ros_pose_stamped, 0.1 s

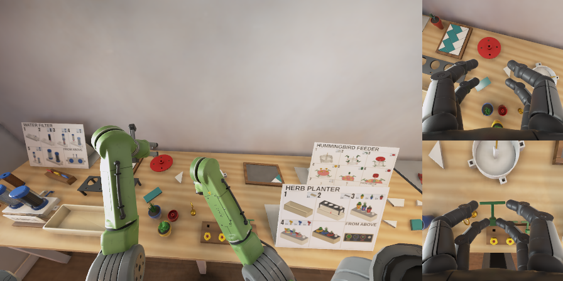R 467 -6 179, 30 -3 -95, -7 -100 1, 45, tips 18 -31 147, 18 30 147, -18 13 147, -18 -13 147. L 566 259 334, 64 9 -77, 14 -99 0, 48, tips 18 32 147, 18 -32 147, -18 -32 147, -18 32 147. Base. Camera 117 -3 769, 76 -4 -65, -5 -100 0
right_pose: {position: {x: 0.4668, y: -0.0060, z: 0.1787}, orientation: {x: 0.987, y: -0.035, z: 0.155, w: 0.010}}
right_gripper: {position: 0.0455}
right_thumb: {thumb_x: 0.0184, thumb_y: -0.0310, thumb_z: 0.1468}
right_index: {index_x: 0.0184, index_y: 0.0304, index_z: 0.1467}
right_middle: {middle_x: -0.0184, middle_y: 0.0127, middle_z: 0.1473}
right_ring: {ring_x: -0.0184, ring_y: -0.0128, ring_z: 0.1473}
left_pose: {position: {x: 0.5656, y: 0.2592, z: 0.3340}, orientation: {x: -0.937, y: -0.067, z: -0.342, w: 0.024}}
left_gripper: {position: 0.0478}
left_thumb: {thumb_x: 0.0184, thumb_y: 0.0318, thumb_z: 0.1467}
left_index: {index_x: 0.0184, index_y: -0.0321, index_z: 0.1467}
left_middle: {middle_x: -0.0184, middle_y: -0.0321, middle_z: 0.1467}
left_ring: {ring_x: -0.0184, ring_y: 0.0321, ring_z: 0.1467}
base: {forward: 0.0000, left: 0.0000, turn_left: 0.000}

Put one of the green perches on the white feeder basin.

right_pose: {position: {x: 0.5162, y: -0.0073, z: 0.1941}, orientation: {x: 0.986, y: -0.006, z: 0.167, w: 0.001}}
right_gripper: {position: 0.0459}
right_thumb: {thumb_x: 0.0184, thumb_y: -0.0312, thumb_z: 0.1468}
right_index: {index_x: 0.0184, index_y: 0.0302, index_z: 0.1467}
right_middle: {middle_x: -0.0184, middle_y: 0.0022, middle_z: 0.1436}
right_ring: {ring_x: -0.0184, ring_y: -0.0023, ring_z: 0.1437}
left_pose: {position: {x: 0.5655, y: 0.2590, z: 0.3341}, orientation: {x: -0.937, y: -0.067, z: -0.341, w: 0.024}}
left_gripper: {position: 0.0480}
left_thumb: {thumb_x: 0.0184, thumb_y: 0.0321, thumb_z: 0.1470}
left_index: {index_x: 0.0184, index_y: -0.0327, index_z: 0.1468}
left_middle: {middle_x: -0.0184, middle_y: -0.0327, middle_z: 0.1468}
left_ring: {ring_x: -0.0184, ring_y: 0.0327, ring_z: 0.1468}
base: {forward: 0.0001, left: 0.0000, turn_left: 0.000}
